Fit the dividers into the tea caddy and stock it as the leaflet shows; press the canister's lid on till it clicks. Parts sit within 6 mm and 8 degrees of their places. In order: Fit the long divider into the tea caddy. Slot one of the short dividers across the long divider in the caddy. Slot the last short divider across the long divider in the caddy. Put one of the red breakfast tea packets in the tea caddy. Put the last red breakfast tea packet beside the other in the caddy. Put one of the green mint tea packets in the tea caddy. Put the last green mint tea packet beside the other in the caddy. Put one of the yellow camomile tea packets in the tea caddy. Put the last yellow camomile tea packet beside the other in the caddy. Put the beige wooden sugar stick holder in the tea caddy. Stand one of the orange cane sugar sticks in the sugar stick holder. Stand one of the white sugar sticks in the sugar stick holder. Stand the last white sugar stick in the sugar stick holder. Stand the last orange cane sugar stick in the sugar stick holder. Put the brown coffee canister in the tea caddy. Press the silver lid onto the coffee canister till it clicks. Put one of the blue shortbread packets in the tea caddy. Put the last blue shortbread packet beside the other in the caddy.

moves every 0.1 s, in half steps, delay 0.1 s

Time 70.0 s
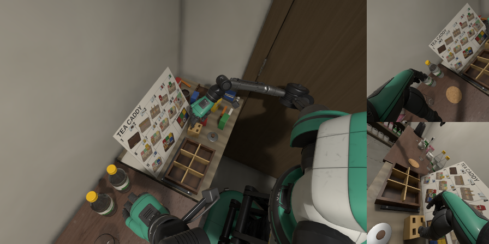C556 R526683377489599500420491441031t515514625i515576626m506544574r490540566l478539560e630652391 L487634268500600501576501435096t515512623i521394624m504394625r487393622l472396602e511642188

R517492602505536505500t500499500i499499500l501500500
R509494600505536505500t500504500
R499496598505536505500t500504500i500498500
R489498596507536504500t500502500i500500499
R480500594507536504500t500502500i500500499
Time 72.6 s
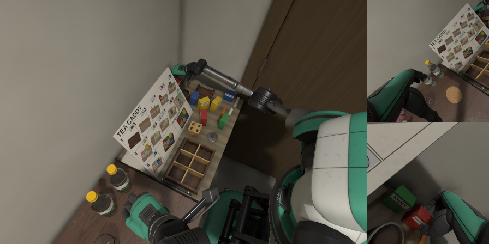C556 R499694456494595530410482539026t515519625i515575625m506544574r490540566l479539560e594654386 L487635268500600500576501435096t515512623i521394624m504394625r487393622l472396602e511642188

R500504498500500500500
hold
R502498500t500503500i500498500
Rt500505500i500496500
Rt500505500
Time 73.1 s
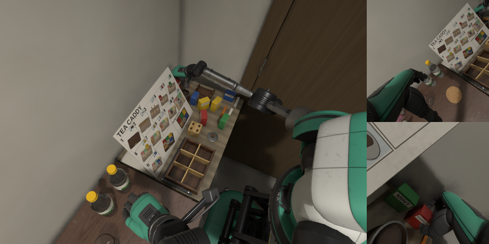C556 R500695456495595530410482539024t515520625i515574625m506544574r490540566l479539560e594655386 L487634268499600500576501435096t515512623i521394624m504394625r487393622l472396602e511642188

Rt500505500i500496500
Rt500505500i500496500
Rt500505500i500496500
Rt500502500i500496500
Rt500503499i500497499l500500499
Rt500507498i500493498m501500497r500500498l500500498
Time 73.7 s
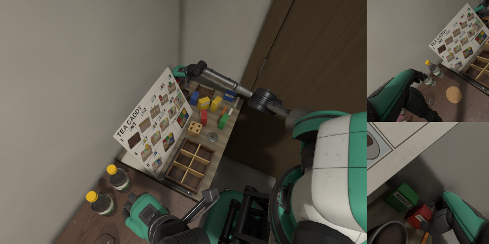C556 R500695456495595530410482539016t515526625i516570626m506544574r490540566l479539560e594655386 L487635268500600500576501435096t515512623i521394624m504394625r487393622l472396602e511642188

Rt501509498i501492498r500500497l501500497
R500496500m500500497r500500497
R502480498m500500497r500500497l501501497
R505458497m500500497r500500497
R511432494m500500497l500500498
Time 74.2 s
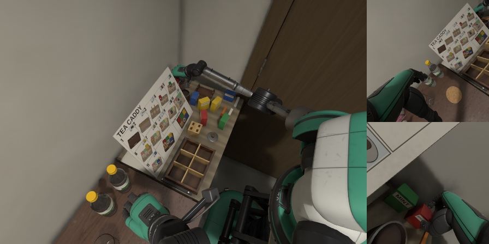C556 R500694456495595530410483539015t515527624i516569625m506544570r490540562l479539557e595654386 L487635268500600500576501435096t515512623i521394624m504394625r487393622l472396602e511642188

R519414488m500500497r500500497l500500498
R528412467
R534420446m500500497r500501497l500501498e557486521
R538432428
R543446417
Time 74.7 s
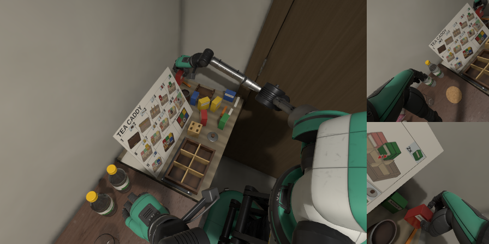C556 R505673449494595531410482539015t515527624i516569625m506544566r490540559l479540553e605651391 L487635268500600500576501435096t515512623i521394624m504394625r487393622l472396602e511642188

R544458411m500501498r499501499l500501498
R542462409
R541468405
R540474402r500501499l500501499
R532480399
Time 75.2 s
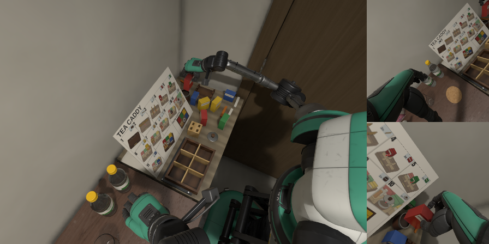C556 R516662427494595531410481539015t515527624i516569625m506545563r490541557l478541551e621648393 L487635268500600500576501435096t515512623i521394624m504394625r487393622l472396602e511642188

R525484395
R515490393
R507498391
R499506391
R493510392
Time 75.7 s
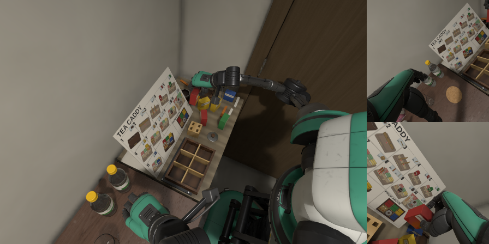C556 R523658397494595531410482539015t515527624i516569625m506545563r490542556l478542550e624648393 L487635268500600500576501435096t515512623i521394624m504394625r487393622l472396602e511642188

R484512394
R478516395e425532480
R473522396
R469526397
R466528401
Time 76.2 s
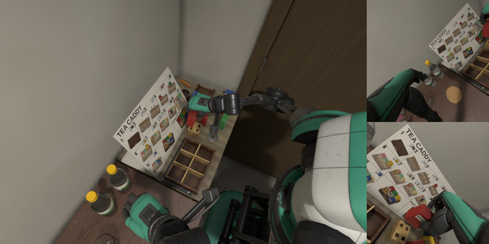C556 R519661371494595530410482539015t515527624i516569625m506545563r490542556l478542550e607657388 L487634268499600500576501435096t515512623i521394624m504394625r487393622l472396602e511642188

R464528402
R464530404
R464530404
R464530404e433514442
R464530404e437510441
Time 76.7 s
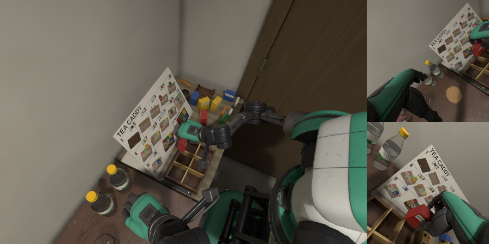C556 R509670341494595530410482539015t515527624i516569625m506545563r490542556l478542550e586665374 L487635268499600500576501435096t515512623i521394624m504394625r487393622l472396602e511642188

R468530413e447510441
R471528428e462508449
R481528463
R492524492
R497516503
